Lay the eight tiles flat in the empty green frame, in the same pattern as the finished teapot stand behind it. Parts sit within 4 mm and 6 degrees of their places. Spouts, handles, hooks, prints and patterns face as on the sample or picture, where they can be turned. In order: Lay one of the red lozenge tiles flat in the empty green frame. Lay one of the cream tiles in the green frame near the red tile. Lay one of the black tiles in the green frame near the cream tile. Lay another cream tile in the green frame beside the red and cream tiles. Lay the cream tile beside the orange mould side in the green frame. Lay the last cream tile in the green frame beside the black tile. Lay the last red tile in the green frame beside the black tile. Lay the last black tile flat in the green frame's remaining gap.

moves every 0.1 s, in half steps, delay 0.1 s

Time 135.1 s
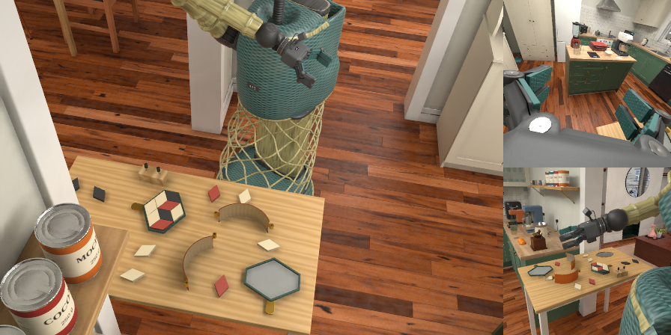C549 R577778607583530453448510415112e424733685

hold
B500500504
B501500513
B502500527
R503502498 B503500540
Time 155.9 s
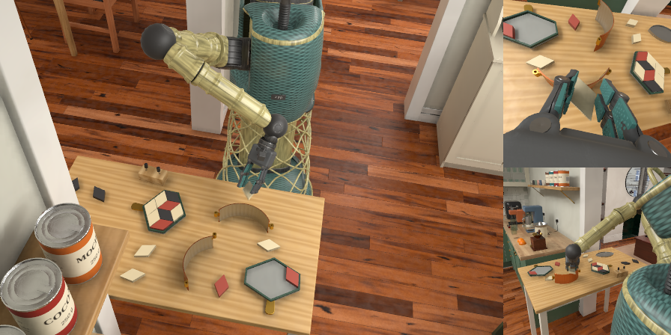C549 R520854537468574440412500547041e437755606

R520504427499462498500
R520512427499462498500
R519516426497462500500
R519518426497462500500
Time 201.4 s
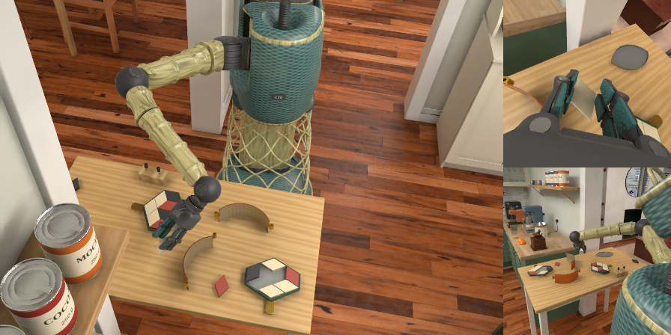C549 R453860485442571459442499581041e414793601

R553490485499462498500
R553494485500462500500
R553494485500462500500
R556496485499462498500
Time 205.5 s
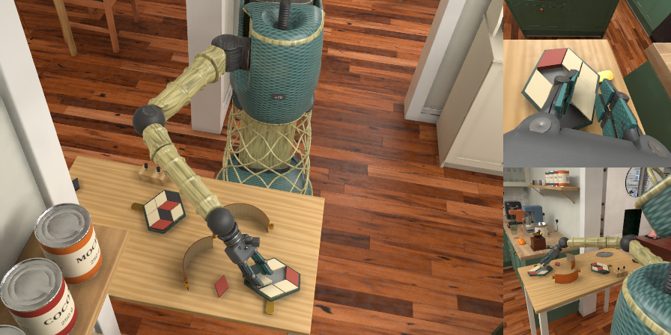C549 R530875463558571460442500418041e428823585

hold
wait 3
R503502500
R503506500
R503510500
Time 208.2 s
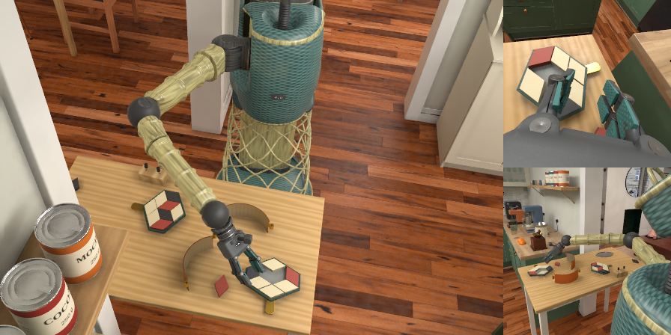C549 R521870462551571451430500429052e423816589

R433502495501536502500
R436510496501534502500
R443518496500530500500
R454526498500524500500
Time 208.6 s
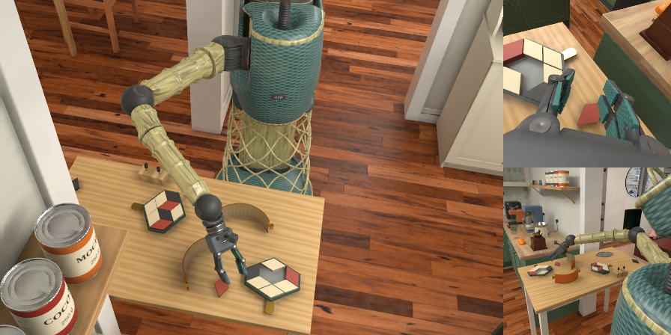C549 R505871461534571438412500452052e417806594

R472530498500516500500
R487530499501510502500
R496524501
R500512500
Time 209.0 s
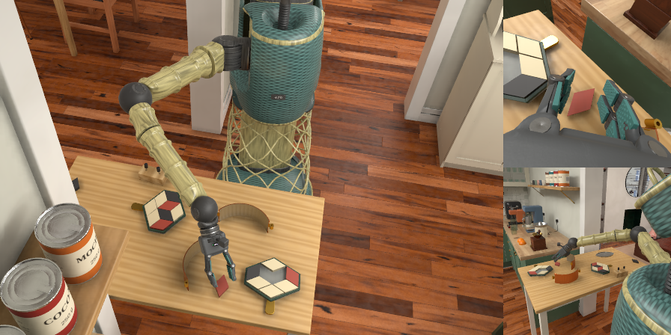C549 R499877461527571435408500462052e417807594

hold
R501502502
hold
hold
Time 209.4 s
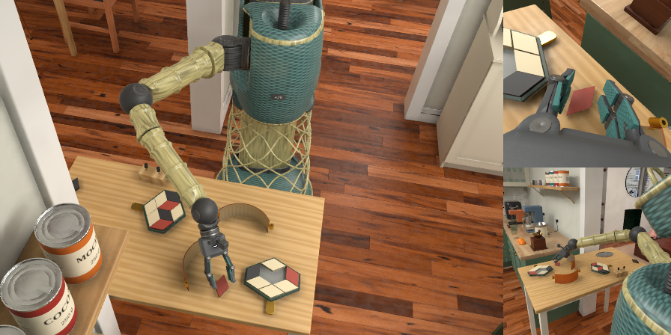C549 R499878461527571435407500462052e417807594

R502498499
hold
hold
hold
R501504502e497512500
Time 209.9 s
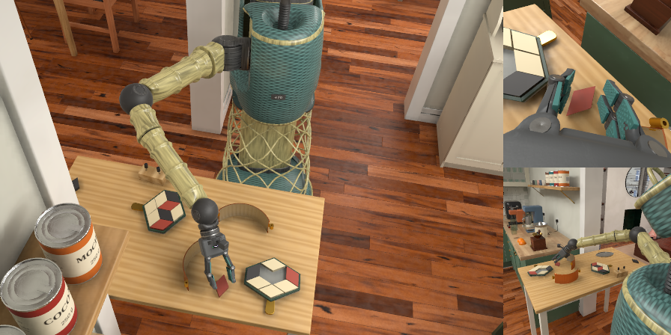C549 R499878460527571435408500462052e417807594

R503510500500502500500e500512497
R503518500
R503518500
R501514502
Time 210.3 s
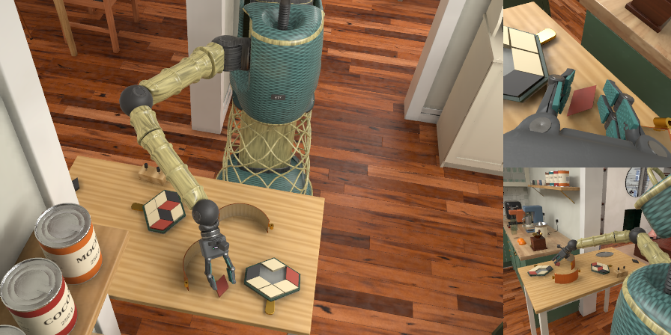C549 R499881460526571435407500463052e417809593

R500506500
hold
R501500502500500500460
R501498502500500500460
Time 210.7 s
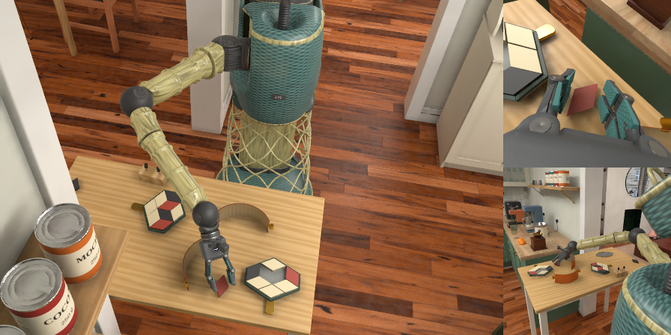C549 R499882460526571435407500463052e417810593

R500498500500500500460
R500500500500500500460
hold
hold
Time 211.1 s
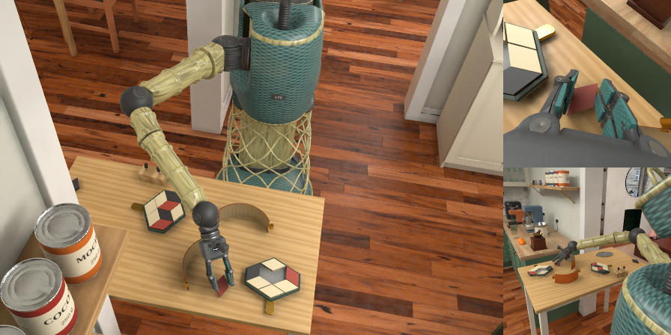C549 R499882460526571435407500463041e417810593

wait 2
R503488500
R506476501
R518460505498492501500
R535454512498484501500
R557462519500476500500
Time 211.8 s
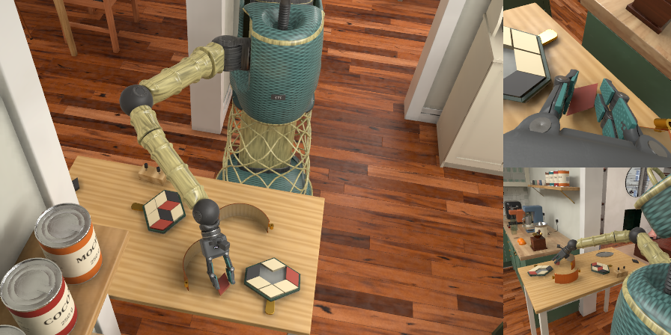C549 R501877461529571435409499459041e417807594

R574478522500468500500
R585490524499464498500
R585494524499462498500
R583498525500462500500
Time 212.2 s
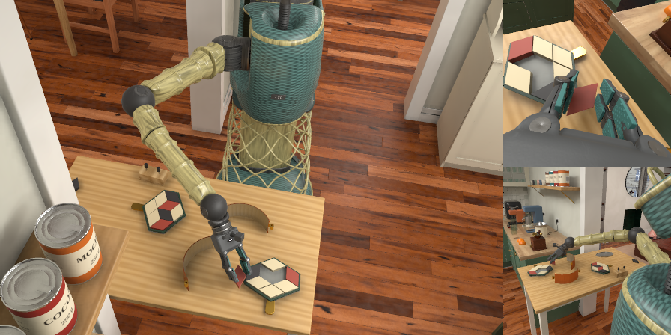C549 R518872466543571444421500439041e420810591

R579500525500466500500
R565502520499472498500
R549500514499478498500
R534502510502484499500
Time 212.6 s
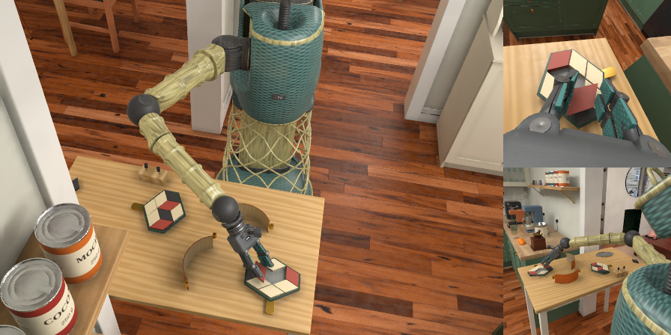C549 R533873471555571455437499422041e425816587

R522504507500490500500
R510508503
R501506502
R500504500
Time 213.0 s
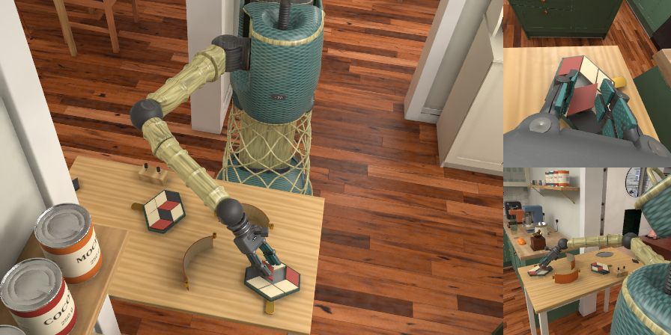C549 R537874472558571459442500418041e426818586

R500502500
hold
hold
hold
R500500500
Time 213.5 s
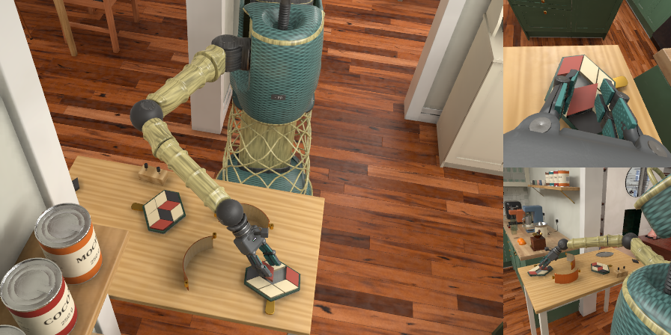C549 R537874472558571459442500418041e426818586

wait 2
R500500500
R500504500
hold
R500502500
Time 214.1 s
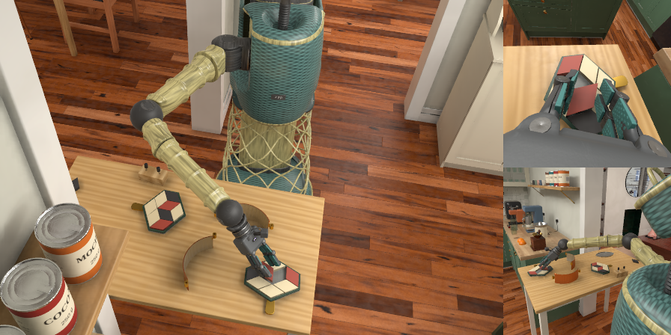C549 R537875472558571459442500418041e426819586

hold
R501500502
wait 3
R501502502
R501506502
R501510502
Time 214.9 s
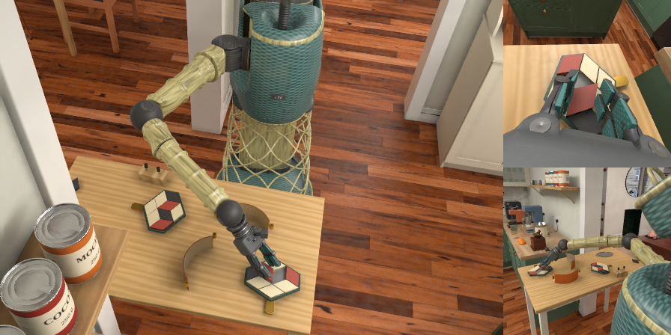C549 R537876472558571459442500418041e426819586

R500510500
R500508500
R498506501
hold
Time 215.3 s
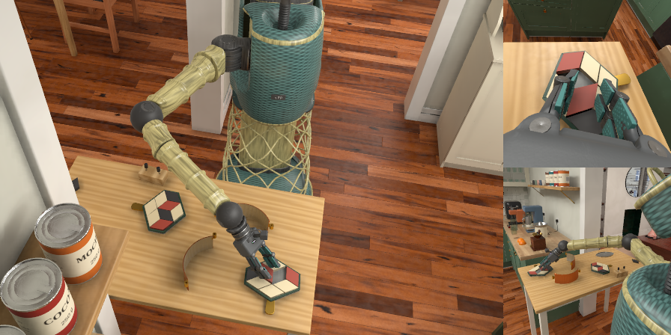C549 R537878472558571459442500418041e426820586

hold
hold
R501500502500500500511
hold
hold
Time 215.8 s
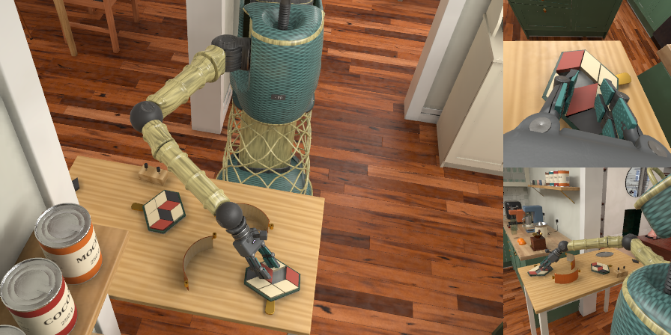C549 R536878472558571459442500418049e426820586

hold
R500494500
R500482500
R492468506
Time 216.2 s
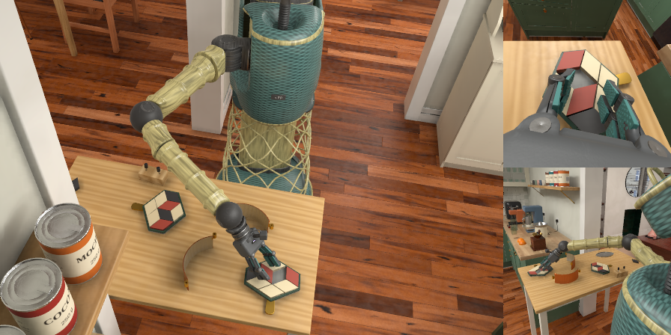C549 R536878472558571459442500418052e426820586

R474458516500502500500
R450454526500504500500
R426456537500506500500
R411466543501508502500
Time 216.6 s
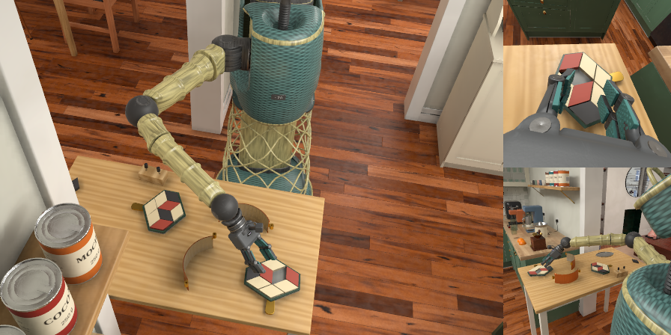C549 R530870475557570458441500419052e420816590

R403474546501508502500
R404480548502508499500
R404484548502508499500
R401486547501508502500
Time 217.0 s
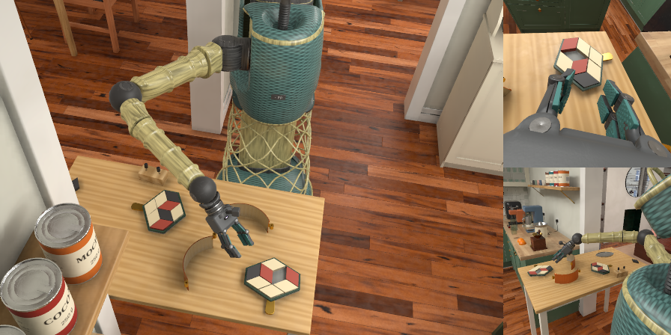C549 R508864486554570454435500424052e400812608

R401488547501510502500
R402488549500510500500
R404488548500508500500
R401492547501508502500
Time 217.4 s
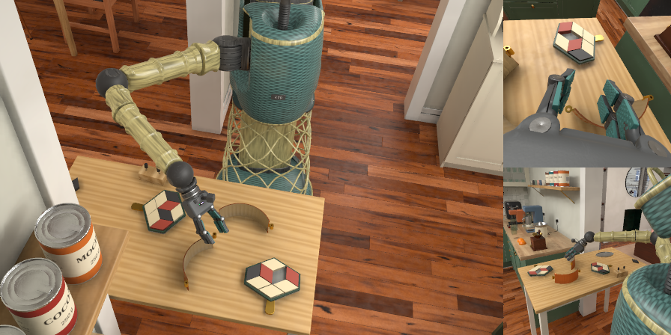C549 R489861495551570450430500428052e389811621

R401494547503508500500
R401494547503510500500e451522580
R404494548501510502500
R403496546500508500500
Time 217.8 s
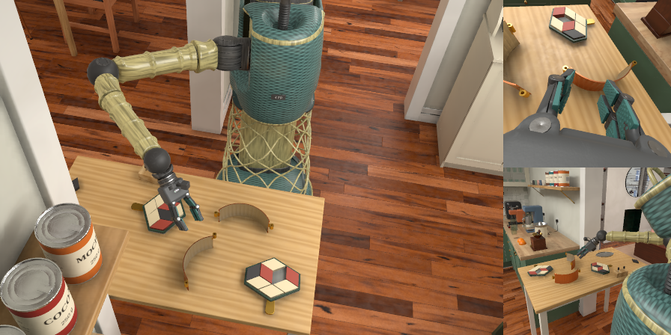C549 R464859506546571447425500434052e375815643

R404498548500508500500
R401498547501510502500
R403498546501510502500
R406500547500508500500
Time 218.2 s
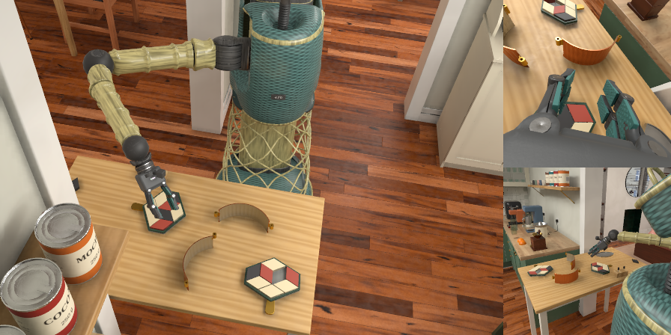C549 R443859517542571444420500440052e368820661

R404502548500508500500
R401502547501510502500
R403504546501510502500
R403506546501510502500
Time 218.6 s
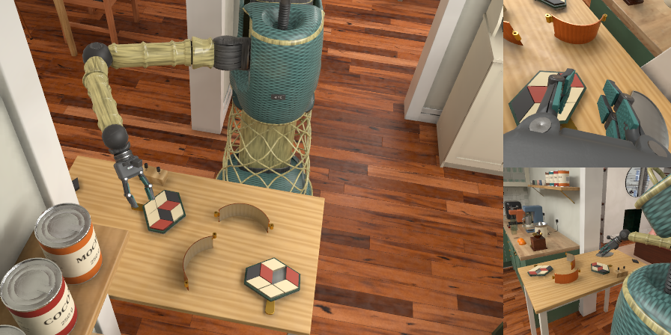C549 R421860527538571441416500445052e364825678

R403506546500510500500
R401506547500510500500
R402508549503508500500
R404508548501508502500
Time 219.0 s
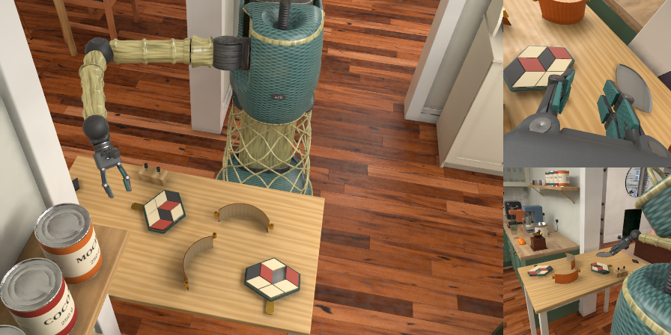C549 R399861537534571439413500451052e362830693

R403510546500510500500
R406512547500510500500
R406516547501510502500
R408520547501510502500e503510549
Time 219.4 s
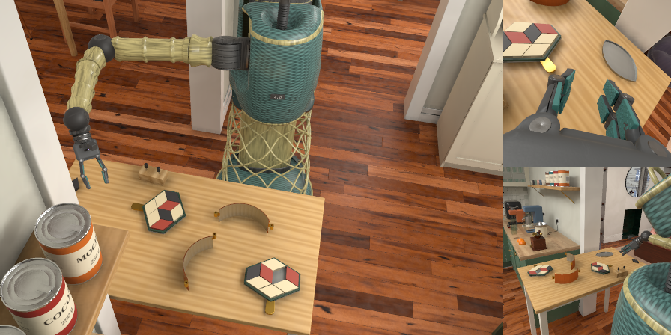C549 R378864548530571437410500457052e363836705

R412524545501510502500e504508544
R423528539501508502500
R440530532500506503500
R460534523500504503500
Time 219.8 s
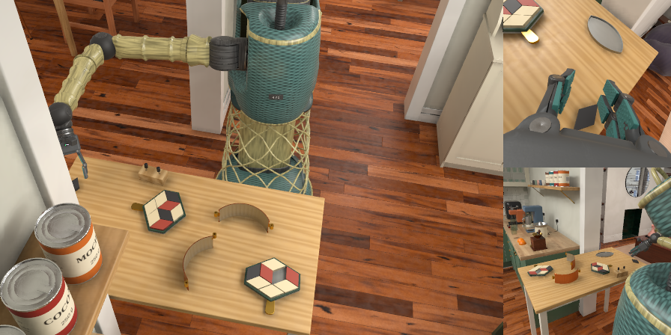C549 R358871557526572435407500463052e363838714

R483532514500504500500
R499524506
R508514501
R512504499
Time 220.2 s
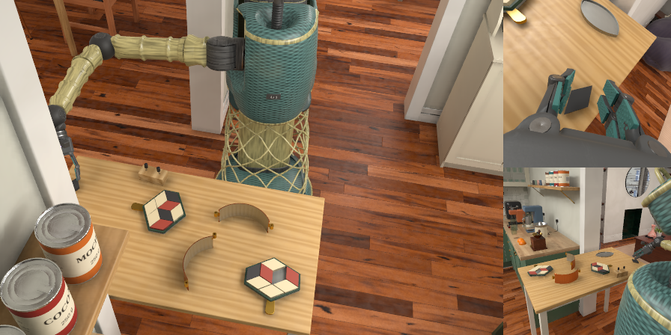C549 R352878559525571435406501465052e364839716

hold
R510498500
hold
hold
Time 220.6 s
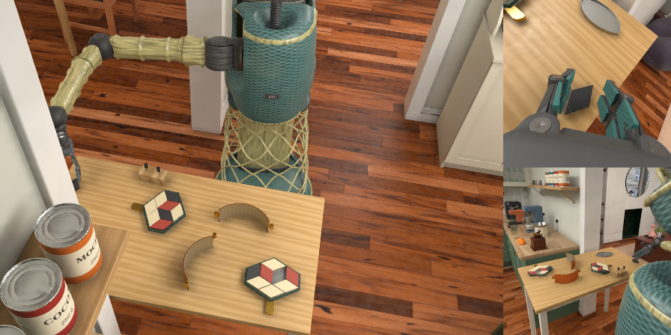C549 R353878560524572435406500465052e364839716

hold
hold
hold
hold
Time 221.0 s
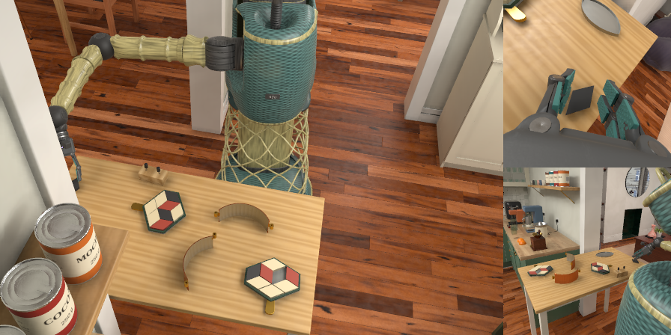C549 R353878560524572435406500465052e364839716

hold
R503504500
hold
hold
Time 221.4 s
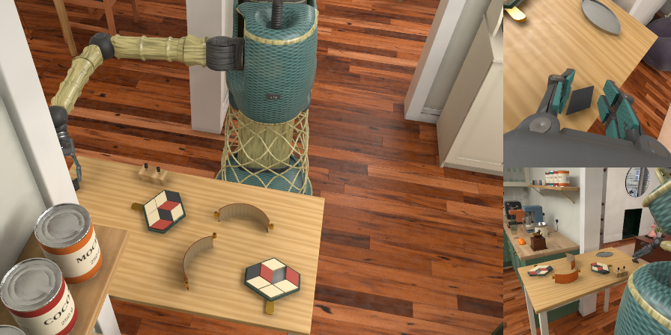C549 R353878560524572435406500465052e364839716

R503502498
hold
R503504500
R504508502
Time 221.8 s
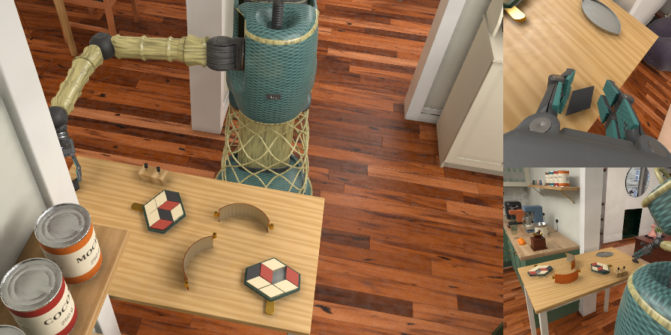C549 R353879559524572435406500465052e364839716

R507512503
R506518501
R504522499
R503516500
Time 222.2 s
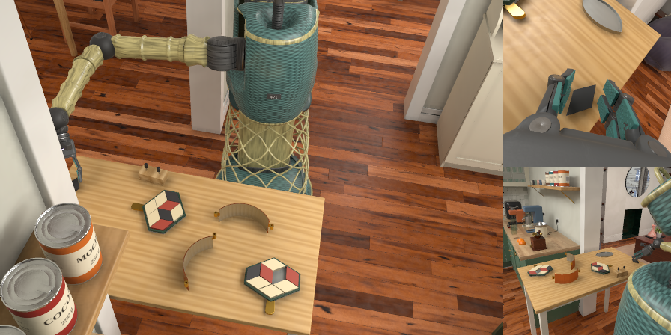C549 R354881560524572435406500465052e364839716

R503506500
hold
R506500501501500502460
R506500501501500502460
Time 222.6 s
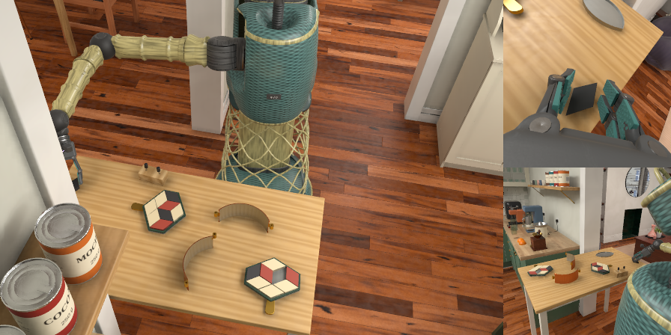C549 R353883560524572435406500465052e364839716

R504500499500500500460
R504500499500500500460
hold
hold
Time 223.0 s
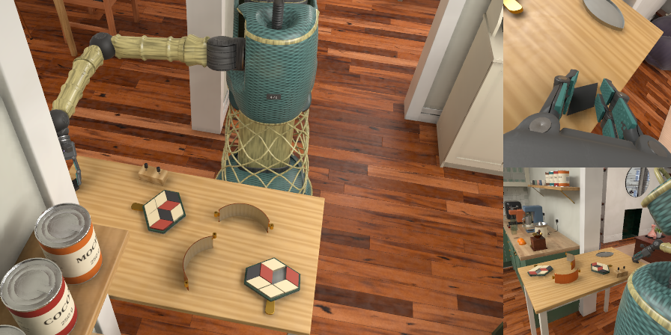C549 R354883560524572435406500465041e364839716

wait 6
R506498501
hold
hold
hold
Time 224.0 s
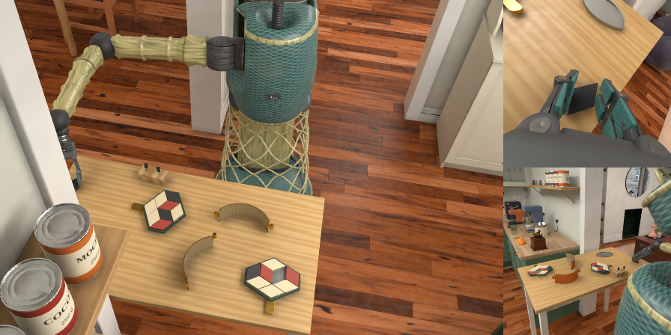C549 R354883560524572435406500465041e364839716

R504490499
R507476500
R520460493
R539448485500502500500
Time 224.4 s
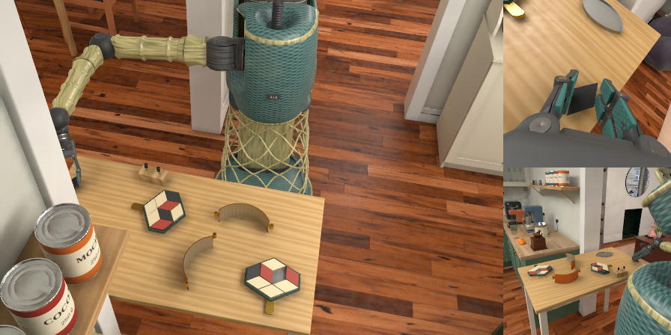C549 R355878559524572435406500465041e364839716

R565444471500504500500
R588448462500504500500
R599458457502504499500
R601464456502506499500
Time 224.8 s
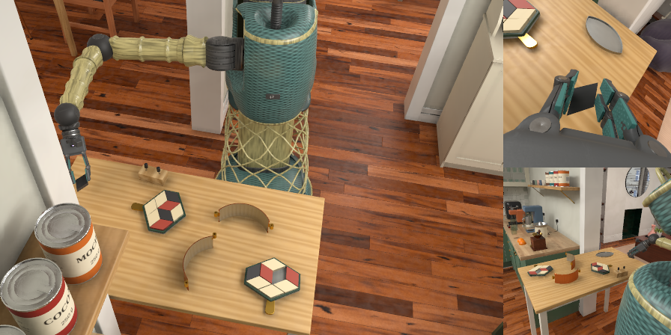C549 R368868553522572434405500468041e363837712

R603472455500506500500
R603478455500504500500
R601482456499504498500
R601484456499506498500
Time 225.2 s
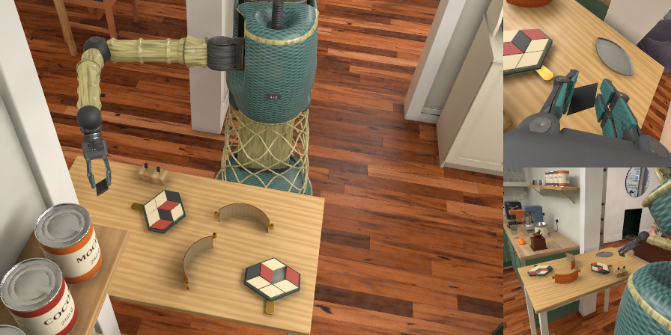C549 R393861542518572433404500473041e362832698

R598488456500506500500
R596490455502506499500
R597492454502506499500
R596494455499506498500
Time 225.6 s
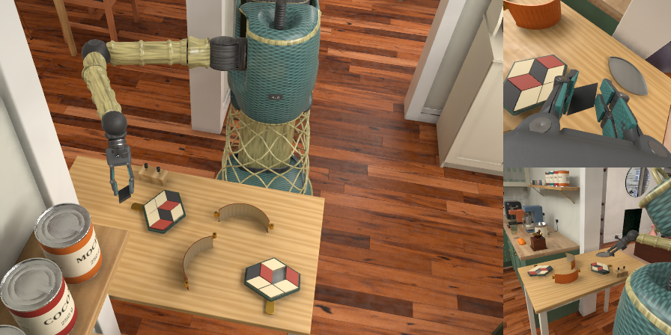C549 R415858532515572432402500478041e363826682

R594496456499506498500
R592498457500506500500
R591500456502506499500e521480415
R588500455500506497500
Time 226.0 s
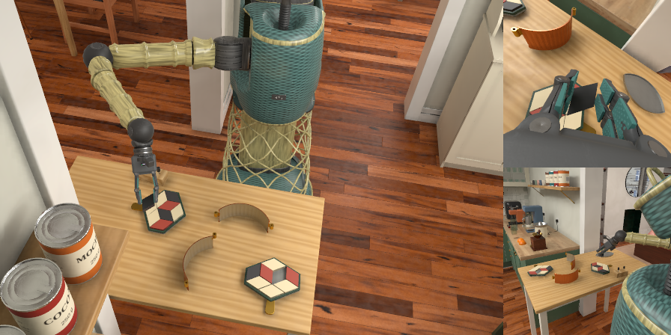C549 R436857522511572432401500483041e367820664

R596500455499506498500
R604494457498506501500
R607494457498506501500
R606496455500506500500
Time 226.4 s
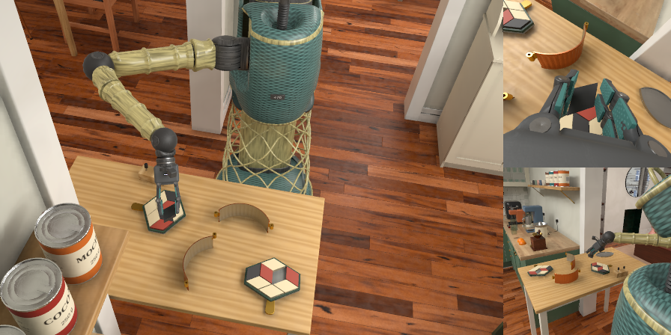C549 R457857512509572431401500488041e375815644

R601500456500506500500e554482403
R598504456500508500500e557484407
R600506454500508500500e562484408
R603502455500506500500e568488409
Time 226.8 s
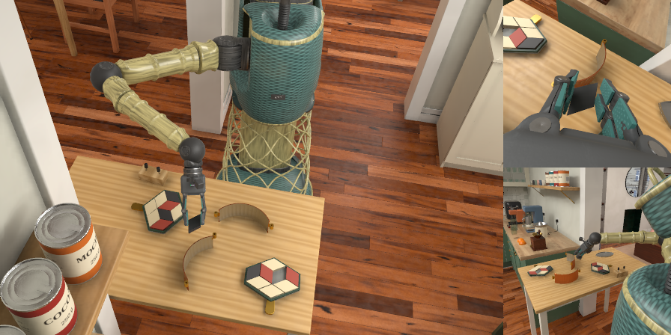C549 R479858502505572431400500493041e387811623

R604502457500506500500
R599506457500506500500
R598510456498506501500
R598508456497506500500
